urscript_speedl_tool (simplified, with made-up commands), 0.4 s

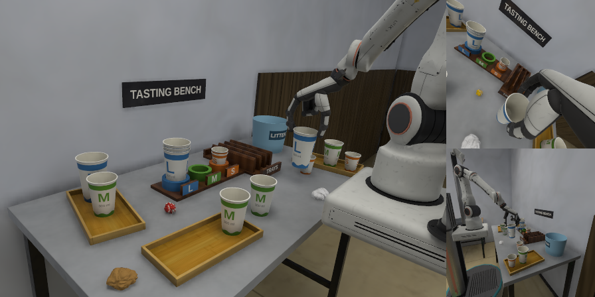R 310 256 1048, 1 100 0, -76 1 65, 83, tips 21 13 177, 33 118 178, 9 117 178, -14 58 86, -31 57 78. Base. Camera 1271, 2 31 95, 100 -7 0

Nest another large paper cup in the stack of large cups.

speedl(in_tool([0.184, 0.139, -0.076, 0.02, -0.01, -0.22]), a=5)
rq_move(130)
set_thumb([0.000, 0.000, 0.000])
set_index([0.000, 0.000, 0.000])
set_middle([0.000, 0.000, 0.000])
set_ring([0.000, 0.000, 0.000])
set_little([0.000, 0.000, 0.000])
set_base([0.000, 0.000, 0.000])
